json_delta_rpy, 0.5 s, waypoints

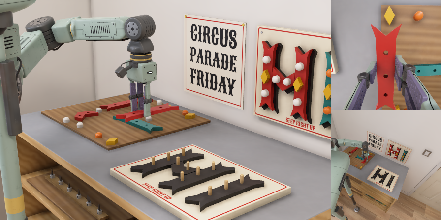R 549 -258 98, 1 0 -100, 45 89 0, 35. Base. Camera -751 -963 556, 86 42 -30, 43 -90 -1

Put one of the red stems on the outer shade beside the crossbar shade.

{"arm": {"position": {"x": -148.1, "y": -124.2, "z": -1.6}, "rotation": {"roll": -0.1, "pitch": 0.5, "yaw": -0.5}, "grip": 0.22}, "base": {"forward": -0.1, "left": 0.0, "turn_left": 0.0}}
